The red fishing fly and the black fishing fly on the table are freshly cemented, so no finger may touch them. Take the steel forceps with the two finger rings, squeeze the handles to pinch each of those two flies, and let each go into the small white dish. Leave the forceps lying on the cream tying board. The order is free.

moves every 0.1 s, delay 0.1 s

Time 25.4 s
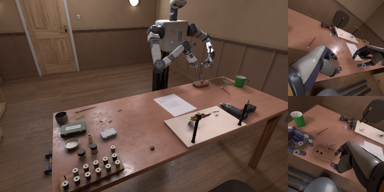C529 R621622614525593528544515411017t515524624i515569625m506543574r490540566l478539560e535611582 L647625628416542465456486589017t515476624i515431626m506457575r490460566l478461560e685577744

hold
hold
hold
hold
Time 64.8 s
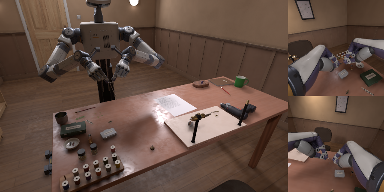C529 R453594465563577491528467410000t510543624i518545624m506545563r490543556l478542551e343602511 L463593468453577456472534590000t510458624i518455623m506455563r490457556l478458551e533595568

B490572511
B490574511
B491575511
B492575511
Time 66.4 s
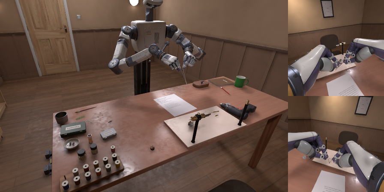C529 R566594517563577498537467413000t510543624i518545624m506545563r490543556l478542551e452602550 L575593521458576451462534586000t510458624i518455623m506455563r490457556l478458551e634595628

B499516502
B499508501
hold
hold
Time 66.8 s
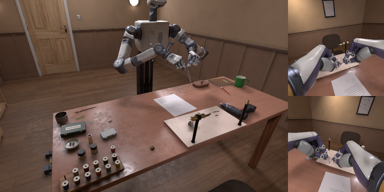C529 R574594520563577498538467414000t510543624i518545624m506545563r490543556l478542551e459602553 L583593525458576451462534586000t510458624i518455623m506455563r490457556l478458551e640595632

hold
hold
hold
R500500501 L500501501500500500500
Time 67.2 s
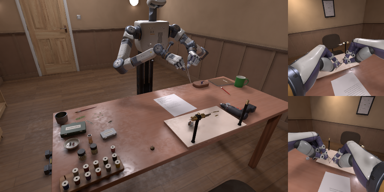C529 R573594520564577498538467414000t510543624i518545624m506545563r490543556l478542551e459602553 L582593525458577451462534586000t510458624i518455623m506455563r490457556l478458551e640595632

R500505500e500505500 L500505500e500505500
R499514500e500513500 L499514499e500513499
R500523500e500521500 L500524499e500520500
R500528499e499524501 L500529499e500524501
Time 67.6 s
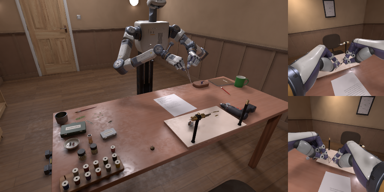C529 R574596520564577498538466414000t510543624i518545624m506545563r490543556l478542551e459604554 L582595525458576451461534586000t510458624i518455623m506455563r490457556l478458551e640598632

R500527500e499524501 L500528500e500524502
R499524500e499523500 L500525500e500523501
R499523500e499522499 L500523500e500523500
R500521500e500521498 L500521500e501522499
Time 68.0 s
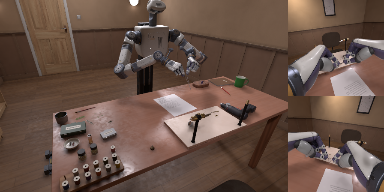C529 R574607520564577498538467414000t510543624i518545624m506545563r490543556l478542551e458614554 L582606525458576451461534586000t510458624i518455623m506455563r490457556l478458551e640607632

R500514500e501517496 L500515500e502518498
L500507500
L500501500
hold
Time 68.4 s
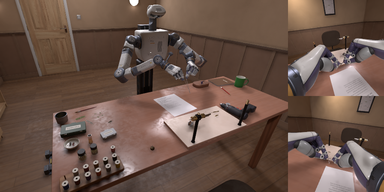C529 R574614520564577498538467414000t510543624i518545624m506545563r490543556l478542551e459621553 L582612525458576451461534586000t510458624i518455623m506455563r490457556l478458551e640615632

hold
R500501500
hold
R501501498 L501503497500501499500
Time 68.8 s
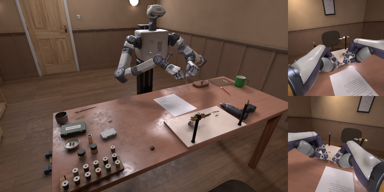C529 R574613520564577498538467414000t510543624i518545624m506545563r490543556l478542551e459621553 L582612525458576451461534586000t510458624i518455623m506455563r490457556l478458551e640615632

R502501494498499500500 L503506494499501498500
R506505486496499499500 L507510486497500497500
R510511478493499497500 L511515478494500496500
R514516471491500496500 L515520470492500496500
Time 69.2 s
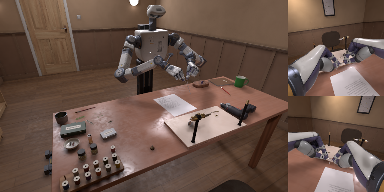C529 R575614518564577497538464415000t510543624i518545624m506545563r490543556l478542551e460621553 L583613522459576449462536585000t510458624i518455623m506455563r490457556l478458551e639615631

R515519466490500495500 L518523465490500495500
R516519463489499495500 L518524463489500495500
R516520462489499494500e515505503 L519524463489500494500
R517520463488499494500e519505503 L519524463490500494500
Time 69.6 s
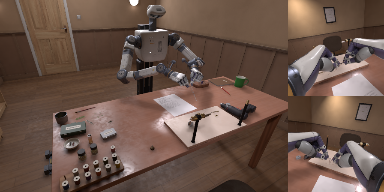C529 R582623502569571486536450421000t510543624i518545624m506545563r490543556l478542551e466625555 L590622507464570438465551579000t510458624i518455623m506455563r490457556l478458551e633621628

R516520464489500495500e522505503 L519524464490499494500
R516520465489500496500e525504502 L518524465490499495500
R515520466490500496500e527501501 L517524465491500496500
R513519470492499496500e526498500 L516523469493500496500
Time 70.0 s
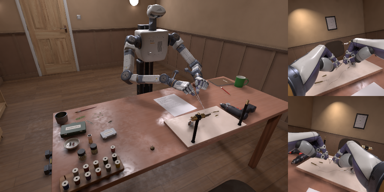C529 R589631488573564477532437429000t510543624i518545624m506545563r490543556l478542551e476626556 L597630492469563429468563571000t510458624i518455623m506455563r490457556l478458551e625624622

R511517474e524495498 L514521474495500497500
R508515480498500499500e520494497 L510518480
R506511484e516493496 L509515484
R504508489499500500500e511494497 L506512489500499499500
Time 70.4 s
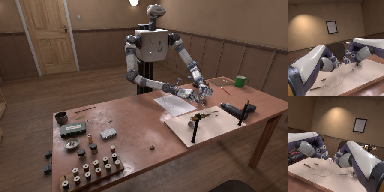C529 R594638478575560474530433433000t510543624i518545624m506545563r490543556l478542551e485624555 L602638482470560426470568567000t510458624i518455623m506455563r490457556l478458551e618624615

R502505493e507495497 L505508493
R501501496e503497498 L503504496
Re500498498
hold
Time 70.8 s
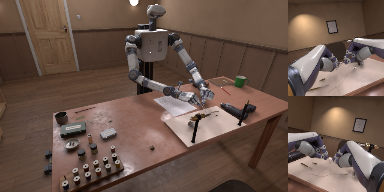C529 R595641475575560473530432433000t510543624i518545624m506545563r490543556l478542551e487623555 L603640480470559425469568566000t510458624i518455623m506455563r490457556l478458551e616624613

hold
R498500501 L501503500
R498503501t508524490i504480489r500500499 L500506501t507475489i504520489
R498507502t507519493i503484493 L500510502t507480492i503515492
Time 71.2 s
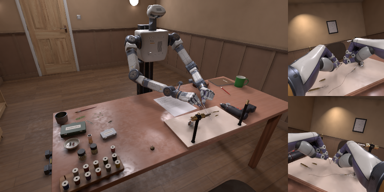C529 R595641475575560473530432433000t510543624i518545624m506545563r490543556l478542551e487623555 L603640480470559425469568566000t510458624i518455623m506455563r490457556l478458551e616624613

R498511503t506515495i502488495 L500513503t506484494i502511494
R497515504t507512496i502490496 L500517504t506486496i502509496
R498517504t506512496i501493497 L499520504t506488497i501507497
R498518504t505510497i500494498 L498520503t505490497i499506497
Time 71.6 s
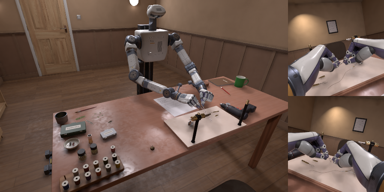C529 R594645476575560473530432433000t510541624i519545624m506545563r490543555l478542551e487625556 L603645481471560425470568566000t511459624i520454624m506455563r490457556l478458551e614626614

R500519504t504509497i498496498r500500501 L497519502t503491497
R499519503m500500501l500499501 L498519502i499506498m500501501r500501501
R500518502t506508498i500495498m500500502r500499502l501499502 L499517501t506491498i500505498m500501502l501500501
R501515501t506508498i501495498r500499502 L499514499t506491498m500501503r500501502l501501502
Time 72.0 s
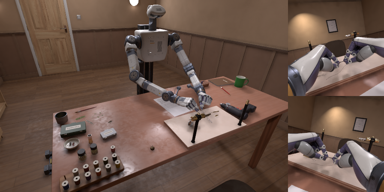C529 R593652478575560473530432433000t509540624i518547624m506545563r490543556l478542551e488626558 L602652482471560425470568566000t509460625i518453624m506455563r490457556l478458551e610629615

R501511500m500499502 L499510499
R500506499i500496499m500499502r500500502l500500501 L500505499t505494498m500500502r500500502
R500503500t506506499 L500502500i501503499l500500501
Rm500500502l500499501 Lm500500501
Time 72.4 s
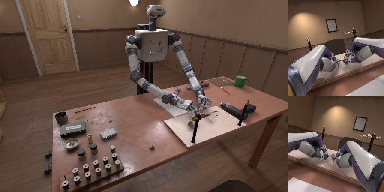C529 R594657478575560473530432433000t510541624i518547624m506544566r490542558l479541553e490626558 L602657482471560425470568567000t509458624i517454624m506456566r490458558l479459553e608629614

R500501500 L500500500m500500501r500501501l500500501
Rt506508498r500499501l501500501 Lt506494499
Li500503499m500500501
hold
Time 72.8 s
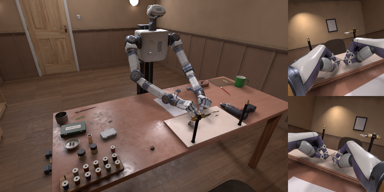C529 R594657478575560473530432433000t509540625i518546624m506544568r490541560l479540554e490626558 L602657482471560425470568567000t509458624i518454624m506456567r490459560l479459554e608629614

R500499500501501503500t506505499i500502501m500500503r500500502l500499502 L500499500504500499500t505497499i499499500m500501504r500500502l501501502
R500498501504501510500t504501500i499503501m500500505l500498503 L499497500511500496500t504500500i499497501m500501505r500502503l501502503
R500498502506500516500t505490500i498515502m500500505r500500502l500499504 L498496501516500494500t505511500i498484502m500500505r500502503
R500497502506500519500t505487500i498518501r500500502l500499502 L497497502518500493500t506512500i498481501r500501503l500500502
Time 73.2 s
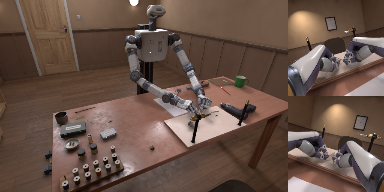C529 R593657478572565474533435431000t509540625i517547624m506544570r490541562l479540556e489626558 L602657482472565429471565571000t509460624i518454624m506457571r490459562l479461556e611627614

R500498502506500519500t504490500i498516501m500500502r500500502l500500502 L498500502518500493500i498484501m500500502l500500502
R500499503507500519500t501495500i499510500r500500502 L499500502519501492500i499491500m500500501
R499500503507500518500i499505500r500500502 L499500502519501493500i499495500r500499501l500500502
R499500502506500517500 L499500502517500493500r500499501
